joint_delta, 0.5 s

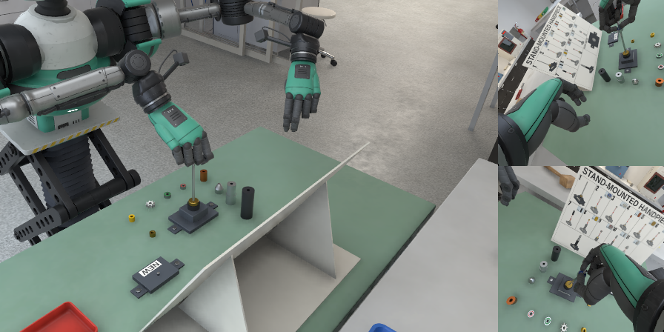R joints 99 34 -82 113 -120 80 -95, 502 15 150, -1 22 -98, 100 0 -1, 0, tips 18 36 104, 19 58 105, 6 44 72, -9 40 64, -21 39 57. L joints 118 63 -103 88 119 -63 -34, 564 264 176, 1 -1 -100, -58 81 -1, 27, tips 15 -26 124, 24 -68 126, 7 -67 125, -10 -40 66, -22 -39 60. Torso joints 221. Base. Camera 1066 -528 656, -51 66 -55, 76 64 6

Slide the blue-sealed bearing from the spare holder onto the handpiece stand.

R453504459503440461521501t499499502i499501502m500500500r500500500l500500500 L499497500495501499499501t500500500i500500500m500500500r500500500l500500500 B500500500
